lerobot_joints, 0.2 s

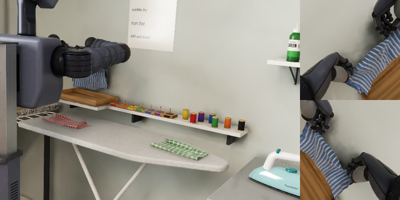R joints 95 7 -89 67 -140 64 -120, 743 24 1171, 40 -8 -91, 91 16 38, 0, tips 17 48 121, 23 58 125, 3 52 123, -13 50 122, -28 53 110. L joints 78 34 -57 65 65 -49 -2, 782 216 1171, 40 -8 -91, -82 41 -40, 0, tips 17 -47 122, 22 -58 126, 4 -54 124, -13 -49 122, -28 -51 109. Torso joints 760. Base. Camera -1115 -972 1403, 92 34 -19, 36 -93 7
{"right_j1.pos": 95.5, "right_j2.pos": 7.4, "right_j3.pos": -89.3, "right_j4.pos": 66.8, "right_j5.pos": -139.7, "right_j6.pos": 64.3, "right_j7.pos": -120.3, "right_grip.pos": 0, "right_thumb_x.pos": 16.6, "right_thumb_y.pos": 48.1, "right_thumb_z.pos": 120.7, "right_index_x.pos": 23.1, "right_index_y.pos": 57.6, "right_index_z.pos": 125.3, "right_middle_x.pos": 3.4, "right_middle_y.pos": 52.4, "right_middle_z.pos": 123.3, "right_ring_x.pos": -12.5, "right_ring_y.pos": 50.5, "right_ring_z.pos": 122.0, "right_little_x.pos": -28.0, "right_little_y.pos": 53.2, "right_little_z.pos": 109.5, "left_j1.pos": 78.3, "left_j2.pos": 34.1, "left_j3.pos": -56.7, "left_j4.pos": 65.4, "left_j5.pos": 64.7, "left_j6.pos": -48.8, "left_j7.pos": -1.5, "left_grip.pos": 0, "left_thumb_x.pos": 16.6, "left_thumb_y.pos": -46.5, "left_thumb_z.pos": 121.5, "left_index_x.pos": 21.9, "left_index_y.pos": -58.3, "left_index_z.pos": 126.3, "left_middle_x.pos": 3.8, "left_middle_y.pos": -53.6, "left_middle_z.pos": 124.3, "left_ring_x.pos": -12.6, "left_ring_y.pos": -48.9, "left_ring_z.pos": 121.7, "left_little_x.pos": -28.0, "left_little_y.pos": -50.8, "left_little_z.pos": 109.5, "t1.pos": 760.0, "forward.pos": 0.0, "left.pos": 0.0, "turn_left.pos": 0.0}

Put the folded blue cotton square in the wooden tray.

{"right_j1.pos": 95.3, "right_j2.pos": 8.1, "right_j3.pos": -89.4, "right_j4.pos": 67.9, "right_j5.pos": -140.0, "right_j6.pos": 64.4, "right_j7.pos": -119.8, "right_grip.pos": 0, "right_thumb_x.pos": 20.5, "right_thumb_y.pos": 77.5, "right_thumb_z.pos": 101.7, "right_index_x.pos": 19.5, "right_index_y.pos": 34.7, "right_index_z.pos": 114.4, "right_middle_x.pos": 4.6, "right_middle_y.pos": 45.8, "right_middle_z.pos": 119.9, "right_ring_x.pos": -12.6, "right_ring_y.pos": 50.9, "right_ring_z.pos": 122.0, "right_little_x.pos": -27.9, "right_little_y.pos": 53.6, "right_little_z.pos": 109.5, "left_j1.pos": 78.0, "left_j2.pos": 34.2, "left_j3.pos": -56.9, "left_j4.pos": 66.2, "left_j5.pos": 64.1, "left_j6.pos": -48.8, "left_j7.pos": -0.7, "left_grip.pos": 0, "left_thumb_x.pos": 21.2, "left_thumb_y.pos": -77.8, "left_thumb_z.pos": 102.3, "left_index_x.pos": 19.1, "left_index_y.pos": -31.2, "left_index_z.pos": 113.2, "left_middle_x.pos": 4.7, "left_middle_y.pos": -43.5, "left_middle_z.pos": 119.1, "left_ring_x.pos": -12.6, "left_ring_y.pos": -48.9, "left_ring_z.pos": 121.7, "left_little_x.pos": -28.0, "left_little_y.pos": -50.8, "left_little_z.pos": 109.5, "t1.pos": 760.0, "forward.pos": 0.1, "left.pos": 0.0, "turn_left.pos": 0.0}
